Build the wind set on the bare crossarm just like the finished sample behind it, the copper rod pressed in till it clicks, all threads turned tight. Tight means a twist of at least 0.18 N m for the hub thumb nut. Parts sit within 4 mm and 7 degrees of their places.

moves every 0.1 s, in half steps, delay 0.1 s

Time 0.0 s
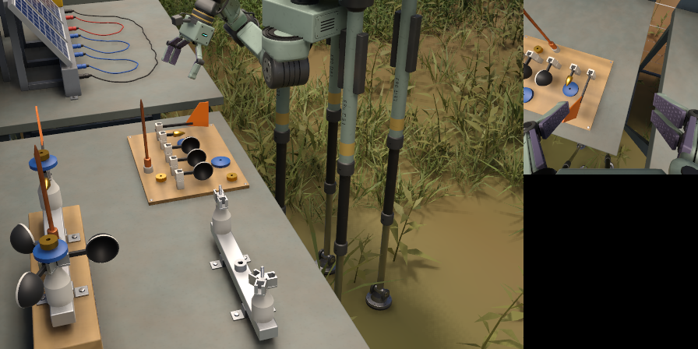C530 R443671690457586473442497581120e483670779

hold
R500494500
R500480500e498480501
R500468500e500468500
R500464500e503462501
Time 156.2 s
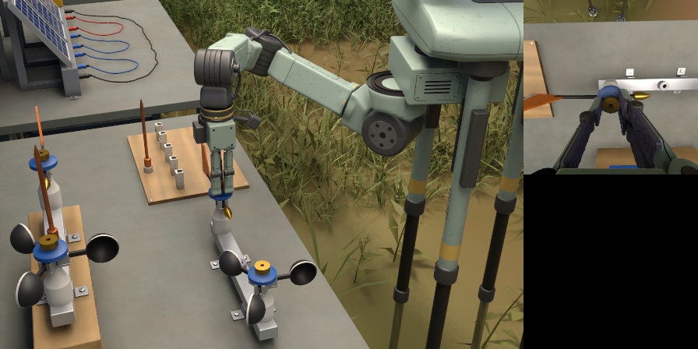C530 R480672543500600500530500405025e499635629

hold
R500500500500508500500
R500500500500550500500e512474504
R500500500500596500500
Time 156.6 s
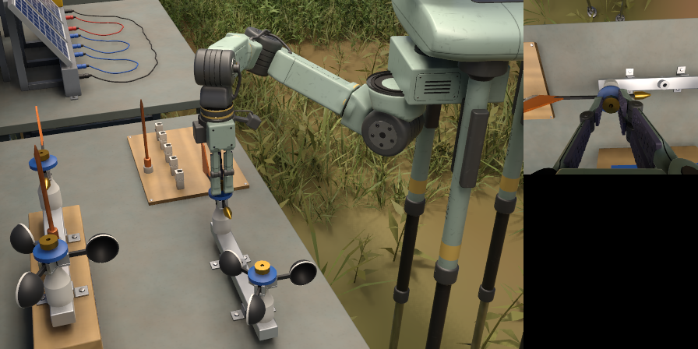C530 R480672543500600500524500403024e499635629

R500500500500618500500
R500500500500622500500e513472501
R500500500500624500500e509484501
R500500500500622500500e502496499
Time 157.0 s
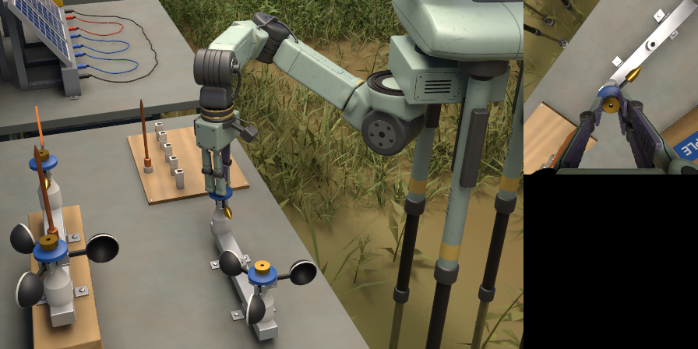C530 R480672543500600500444500417024e503627630

R500500500500626500500e497506499
R500500500500624500500e500498500
R500500500500624500500e500500500
R501500502500624500500e496508500
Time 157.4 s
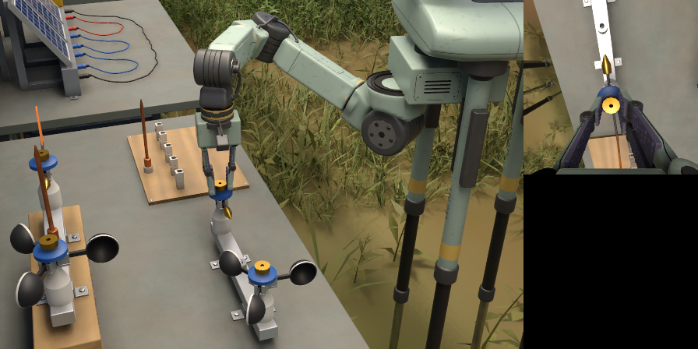C530 R480672543500600500400500493024e503626630

R501500502500624500500e500500500
R501500502500622500500e500500500
R501500502500626500500e504492500
R501500502500624500500e502498499
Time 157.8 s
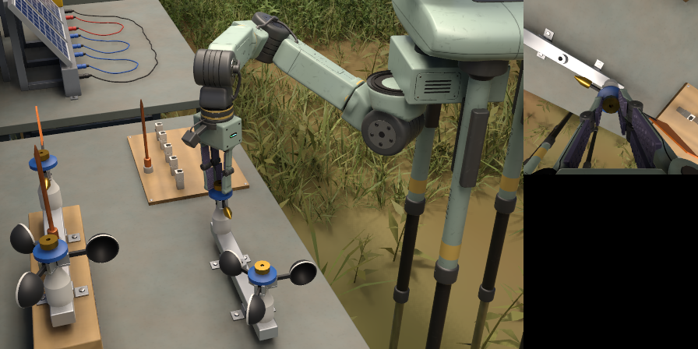C530 R480673543500600500433500574024e503627630

R501500502500622500500e497506499
R501500502500622500500e500500500
R501500502499624498500e500498500
R501500502499622498500e496506500
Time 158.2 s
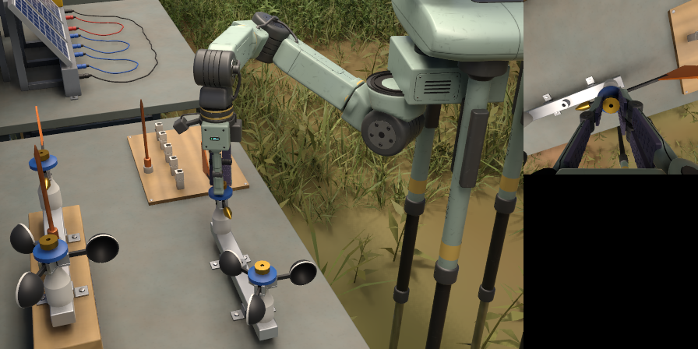C530 R480673543499600500516500599024e503626629

R503500501500622500500e500500500
R503500501500622500500e504494499
R502500499500624500500e508486499
R500500500500614500510
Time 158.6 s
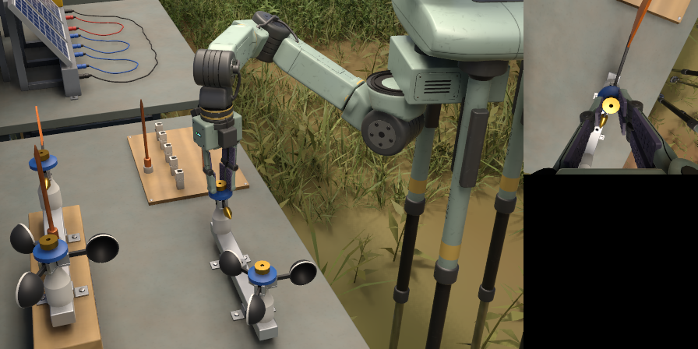C530 R480673543500600500587500550024e503626630

R500500500500574500500
R500500500500530500500
hold
hold
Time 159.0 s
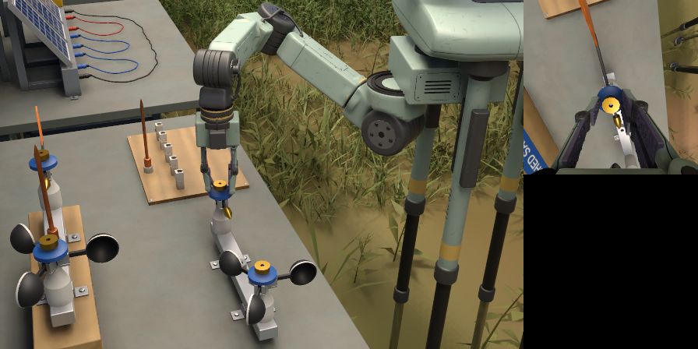C530 R480673543500600500600500507034e506621629

hold
R500500500499450498500e483530500
R500500500499400498500
R500502500500378500500
R502500499501378502500
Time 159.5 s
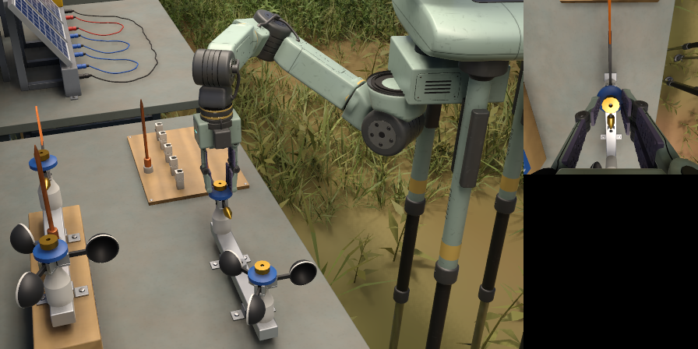C530 R480673543500600500591500541034e503627630

R502500499500376500500
R500502500500376500500e488524496
R500502500500378500500e497504499
R502500499500376500500e499500498
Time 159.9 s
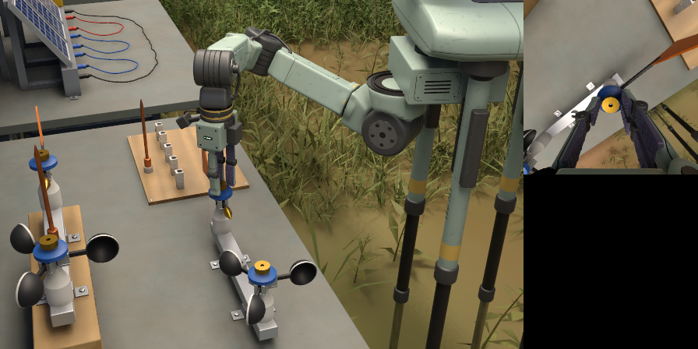C530 R480673543500600500526500597034e499635629

R500498500500376500500e502496499
R500500500500376500500e497504499
R500500500500376500500e500500500
R500500500500374500500e497506499
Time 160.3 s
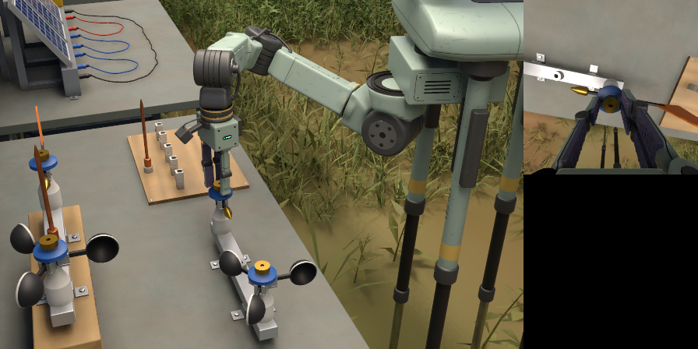C530 R480673543500600500441500581034e499635629

R500500500500376500500e503496501
R500500500500376500500e501500502
R501500502500378500500e501498502
R500500500500376500500e503494501
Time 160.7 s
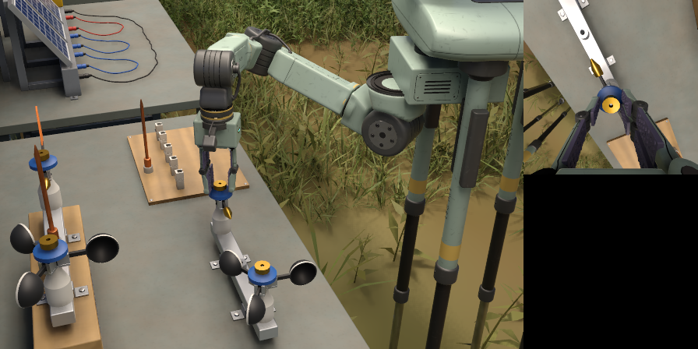C530 R480673543500600500400500503034e499635629

R500500500500374500500e500500500
R500500500500378500500e503496501
R500500500500376500500e496510500
R500500500500378500500e500500500
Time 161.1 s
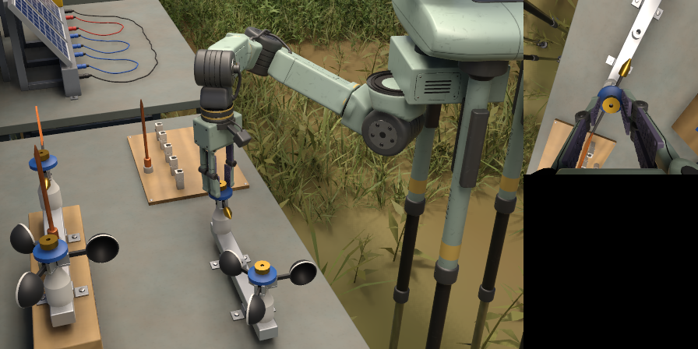C530 R480673543500600500436500423034e499634629

R500500500500378500500e497504499
R498500501500386500486e503494501
R500500500500426500500
hold
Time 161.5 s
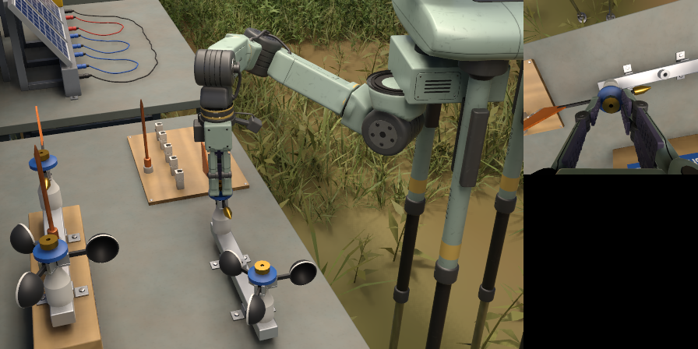C530 R480673543500600500518500402033e499635629

hold
R500500500
hold
R500500500500508500500
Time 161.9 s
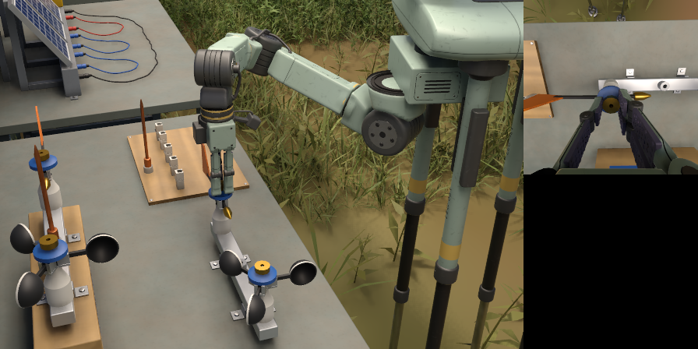C530 R480673543500600500530500404024e499635629

R500500500500550500500
R500500500500596500500e521456505
R500500500500620500500
R500500500500622500500e515470501
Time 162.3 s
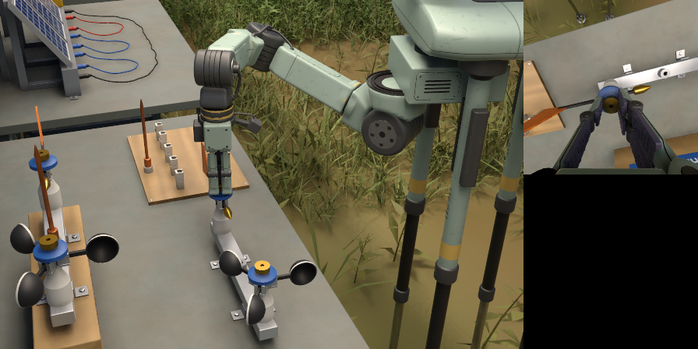C530 R480673543500600500495500400024e501630630

R500500500500624500500e508484499
R500500500500624500500e502496499
R500500500500622500500e496508500
R500500500500622500500e500500500
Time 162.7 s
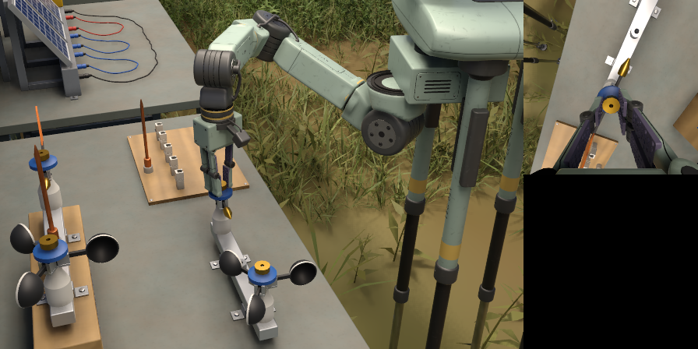C530 R480673543500600500419500442024e503626630

R500500500500622500500e500500500
R500500500500622500500e497506499
R500500500500624500500e502498499
R501500502500622500500e500500500
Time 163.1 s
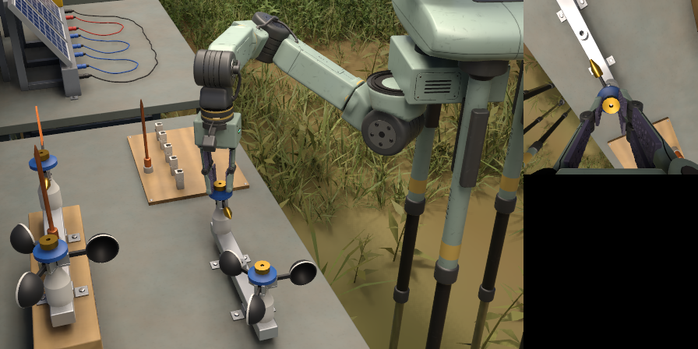C530 R480673543500600500404500527024e503627630

R501500502500622500500e498504501
R501500502500624500500e500500500
R501500502500624500500e497504499
R501500502500624500500e503494501
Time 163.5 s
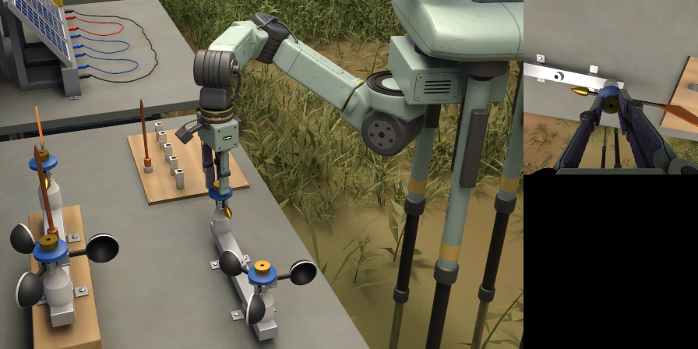C530 R480673543500600500461500592024e503626630

R501500502499624498500e500500500
R501500502499626498500e498506501
R501500502500624500500e500500500
R503500501500624500500e500500500
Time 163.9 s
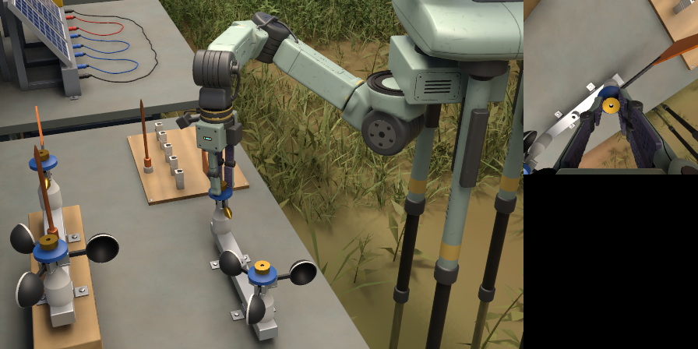C530 R480673543500600500547500588024e503627630

R503500501500624500500e506488500
R503500501500616500510
R502500499500572500500
R500500500500530500500
